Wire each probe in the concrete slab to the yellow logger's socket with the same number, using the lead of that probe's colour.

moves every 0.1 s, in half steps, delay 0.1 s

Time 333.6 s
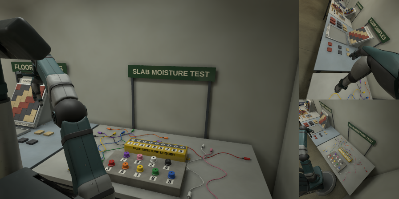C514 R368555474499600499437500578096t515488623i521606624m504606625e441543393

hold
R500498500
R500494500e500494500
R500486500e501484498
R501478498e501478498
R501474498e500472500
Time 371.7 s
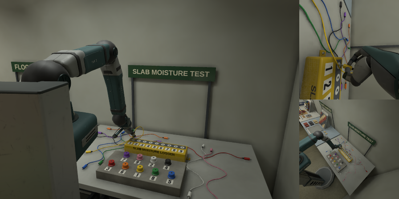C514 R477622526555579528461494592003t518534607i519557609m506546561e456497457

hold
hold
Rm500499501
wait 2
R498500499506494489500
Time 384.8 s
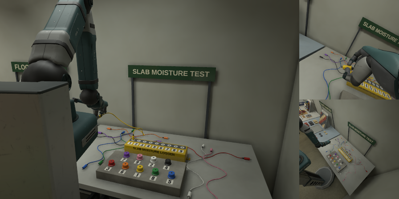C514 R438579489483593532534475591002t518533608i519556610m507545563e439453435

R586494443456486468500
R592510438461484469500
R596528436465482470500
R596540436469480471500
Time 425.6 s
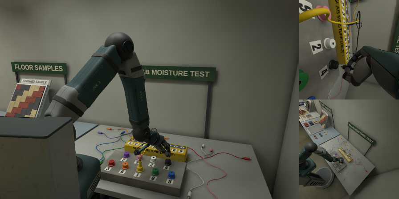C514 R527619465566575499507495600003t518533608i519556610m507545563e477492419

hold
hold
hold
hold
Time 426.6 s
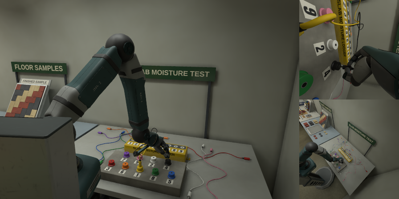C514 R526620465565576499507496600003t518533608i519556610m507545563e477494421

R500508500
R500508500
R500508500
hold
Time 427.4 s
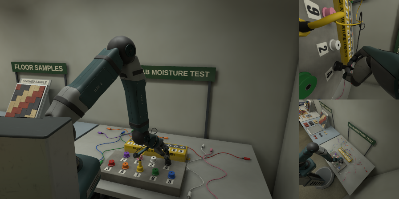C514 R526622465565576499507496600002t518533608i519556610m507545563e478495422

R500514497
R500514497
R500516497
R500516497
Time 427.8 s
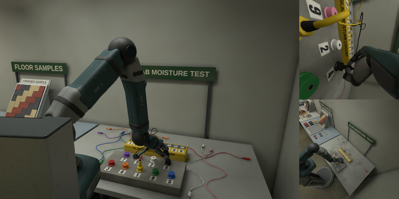C514 R526623465566576499507495600002t517534608i518556610m507545563e479496422

hold
hold
R500506497
R500502500500500500500
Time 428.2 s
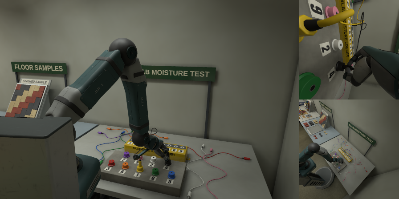C514 R526624465565576499507496600002t517534608i518556610m507545563e479497423

Rt503521486i504481485m500499503
Rt501505495i501498494m500498507
Rt500493498i499511497m500499507
Rt500491499i498513498m500500506
Rt500489501i498513500m499500507
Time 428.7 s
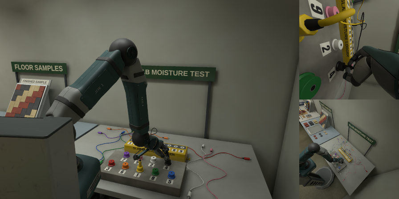C514 R526624465565576499507496600005t517532606i518561607m507543569e479497423

Rt500495501i499505501m499500506
Rt500499500
R496496502m500501503
R474478510500494500500i500499500
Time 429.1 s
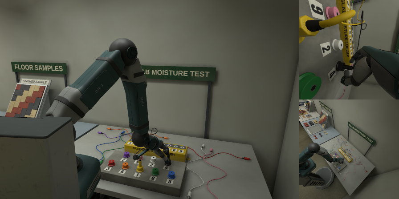C514 R526624465565576499507495600017t517524607i517570608m506543574e479497423

R452456519500488500500
R446426524499486502500m500500499
R449406526497486500500
R441404533496484502500
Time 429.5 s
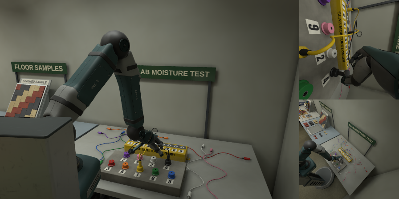C514 R518615469565576503500496600017t517525606i517569608m506544576e471489419

R427412542495480503500t500498500i500502500m500500499
R412432551493474502500
R402454558493472502500
R393480559493470502500
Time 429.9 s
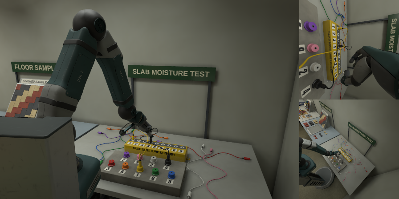C514 R503596477564576510485500599018t517524606i517570608m506544574e455476408

R389500558493468502500
R384522554494468501500
R383538548496470502500
R385552540497470500500
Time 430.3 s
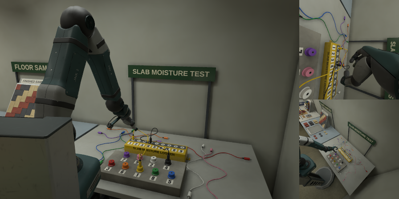C514 R477597489559578521461505592019t517523606i517571608m506544574e446476412

R387562531498470499500
R388568519498472499500
R389572509500472500500
R391576493503472500500
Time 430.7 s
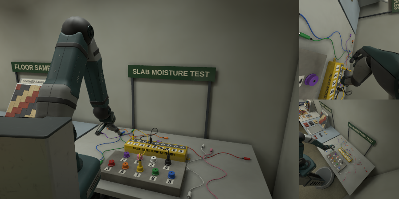C514 R457607495555578531445507583019t517523606i517571608m506544574e442481422

R395578479504472498500
R400574459507474498500
R406566444510474500500
R419552434510476500500
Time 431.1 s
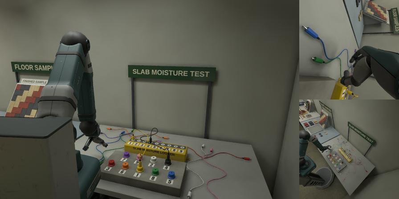C514 R436623491549576543429506571019t517523606i517571608m506544574e433492435

R436542432510480500500
R456534440510484500500
R472528455507488501500
R484516475
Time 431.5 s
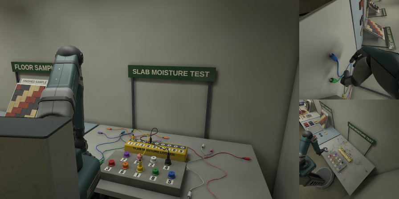C514 R422632478542572556420501560019t517523606i517571608m506544574e423504445

hold
hold
hold
R496514492500498500500
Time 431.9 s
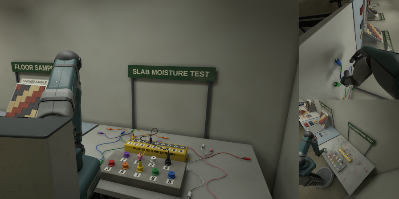C514 R420634475541571558418500558019t517523606i517571608m506544574e420507447

R493528487501496498500
R494532488
R498528493
R500522497
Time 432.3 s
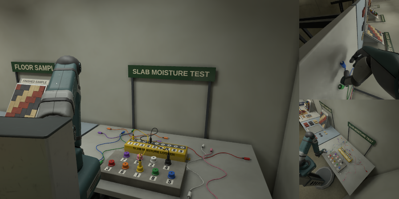C514 R419640472540570559417500556019t517523606i517571608m506544574e418515451

R498516499t500505500i500495500
hold
R500502500500500500500i500495500
R500500500i500495500
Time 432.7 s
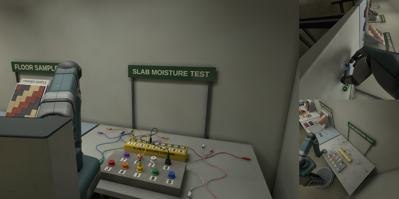C514 R419642472540571559417500556015t517526606i517568608m506544574e418517452

Rt500501500i500495500
Rt501501500i501495500
Rt501502500i501495500
Rt500503500i501495500
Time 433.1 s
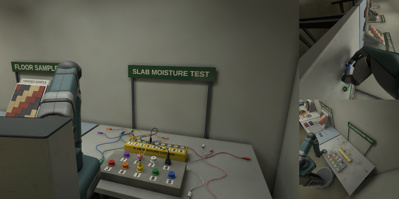C514 R419642472540571559417500556010t517529606i518563608m506544574e418517452

Rt500504500i501495500
Rt500504500i501495500
Rt500501500i500499499
Rt500501499i500497498m500500499
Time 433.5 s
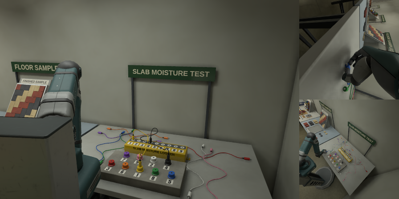C514 R419642472540570559417500556004t518532607i519558609m506544574e418517452

R500502500499502502500m500500497
R502500501486512512500t500503498i500496498
R503498502474522520500m500500497
R502498504468532528500m500500497
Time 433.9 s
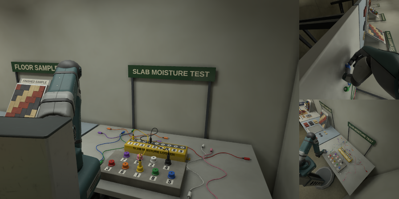C514 R419643472539577551420500561003t518533606i518557608m506544572e419512450

R502498504467538533500m500500497
R503498502470544535500m500500497
R503498502473546535500m500500497
R503498502478548534500
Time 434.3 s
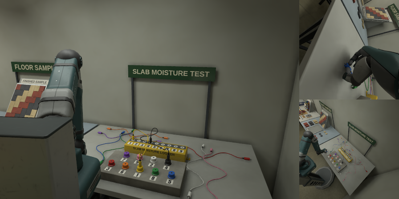C514 R419643472531592525438499579003t518533606i518558608m506544568e422505446

R503498502483548535500t500501500
R503500500487550536500m500500501
R504500501490550535500
R504500501493550535500t500501499i500497499
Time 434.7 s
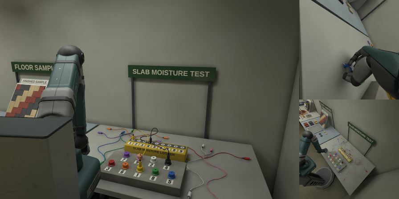C514 R419643471511599504471499596003t517533607i518557608m506544567e425502444

R504502498497552536500
R504502498502550537500
R504504498504550537500
R504504495508548539500
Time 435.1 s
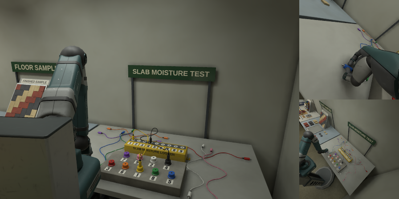C514 R418643471481598503513499599003t517533607i518557608m506544567e427504446

R504504495512546540500
R502504497516544541500
R502506497521542542500
R502506497525536543500t501502498i501496498
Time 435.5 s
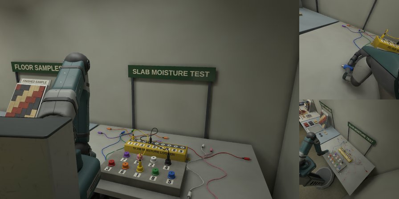C514 R418643471460590519542500591003t517533607i518558608m506544568e428511450

R502506497528532539500m500500499
R501504498527524537500
R500504497525518530500
R500502497516510518500
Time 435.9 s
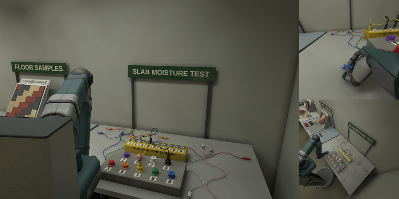C514 R417643471444569545563500578002t518533606i519558608m506544567e428527457

hold
hold
Rt500502499i501495498m500500501
Rt500506497i502491496
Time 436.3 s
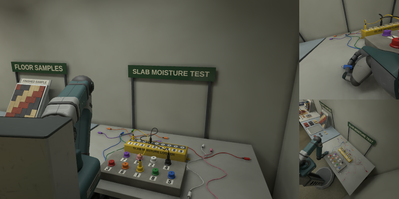C514 R417643471440561552566500575002t519533606i519558608m506544567e428534459

Rt500511495i502487493m500500499
Rt500512494i502486492m500501498
R502498501m500500497
R502490501t501513493m500500497
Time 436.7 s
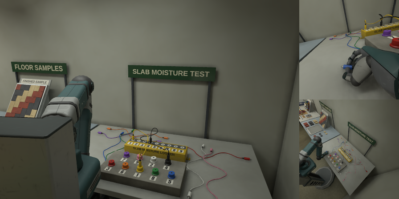C514 R417643471441561552566500575002t518533607i522557609m506544566e428534459

R505466509504500495500i502486491m500501498
R511444521507498491500
R525440545516498480500
R541446568523498470500
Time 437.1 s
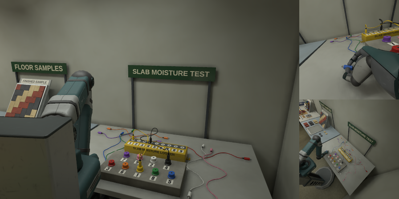C514 R419636474443562553565496576003t517533607i518557609m506545563e429526457

R556452577524500463500
R566452572522502459500t502514492i504485490
R575446564516502454500t502517490i504483488
R578442556510504452500t502520488i504480486
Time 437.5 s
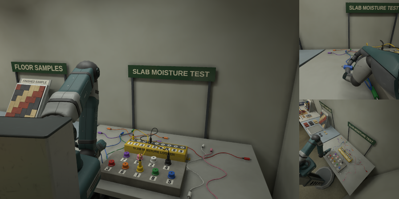C514 R432624491462566565558463572003t518533607i518557609m506545563e440514452

R583440547503504451500t503522486i505478484
R586438539495504451500t503524484i505477482
R587436532489504453500t504526481i506475479m500500499
R590436528486504453500
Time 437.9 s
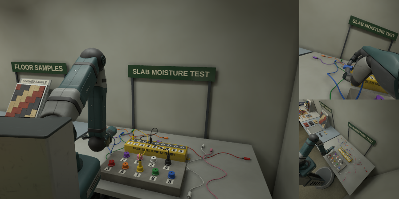C514 R448613500485574566545445571003t518533607i519557609m506545563e446503444

R593440524480502454500
R592446522476500453500
R595452518472498455500
R598460518468498457500
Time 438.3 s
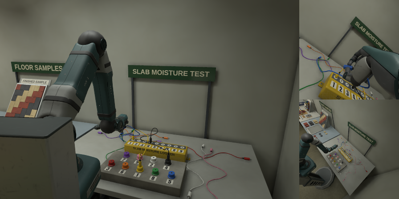C514 R471599506517583553523444580002t518534607i518557610m506545562e451487427

R602472519465494457500
R602486519462492460500
R600508518461490462500
R598530518462488465500
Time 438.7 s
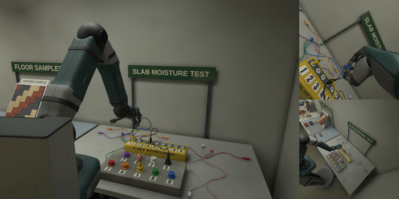C514 R490595510538585535507459591002t518534607i518557610m506545562e454484422

R589556519463486469500
R575576518467484474500
R552586515476488481500
R531586509484490488500
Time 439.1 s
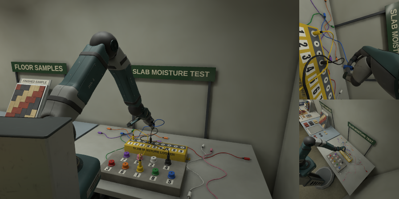C514 R511608514556581516488488599002t518534607i518557610m506545562e465496432

R513576503
R503558500497498498500
R498532499t503526482i506474480
Rt503522485i505477483m500500499
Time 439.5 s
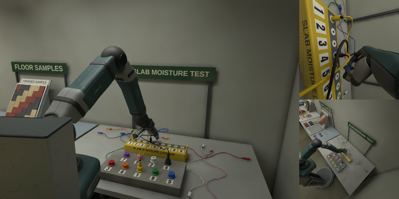C514 R514622514559579514485494599002t518534607i518557610m506545562e468505438

Rt502519489i504480487m500501498
R498500499t502515491i504484489
Ri503484490m501500500
Rm500499501
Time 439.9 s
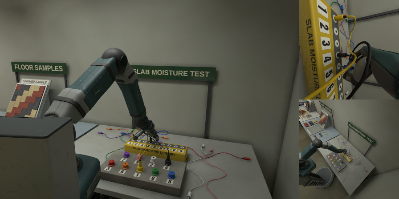C514 R514623514559579514485494599003t517534608i518556610m506546561e468505438

hold
hold
hold
R496502499501494493500
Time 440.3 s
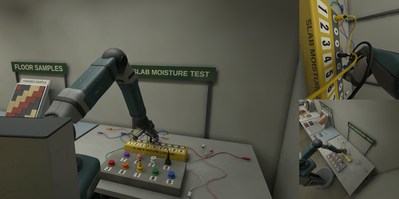C514 R514623514559579514485494599002t518534607i518556610m506545562e468505438

R491506495499490489500
R492508497499494492500
R497510498
R498512499
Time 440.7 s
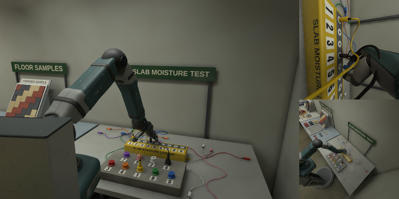C514 R513623514563576516480495598002t518534607i518556610m506545562e468505439

R500510500t502516491i504483488m500500501
R500508500t502519489i504481486
R498508499t503521487i505478484
R498508499t503524485i506476482
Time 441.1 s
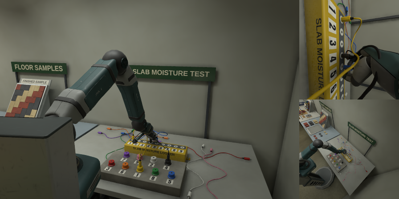C514 R513625514563576516480495598002t517534607i518557610m506545562e468507440

Rt504526483i506475480
Rt504528480i507473477
hold
hold
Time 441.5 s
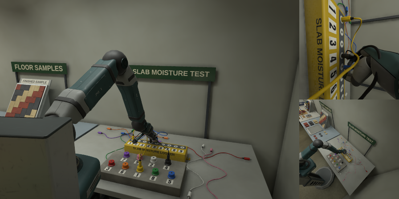C514 R513625514563576517480495598002t517534607i518557610m506545562e468507440

R498510499
R500514497
R500516497
R499518494
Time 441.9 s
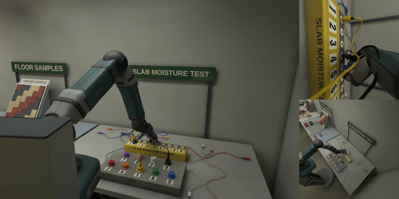C514 R513626514563576517480495598002t517534607i518557611m506545562e469507440

R501516496
R499516494
hold
hold
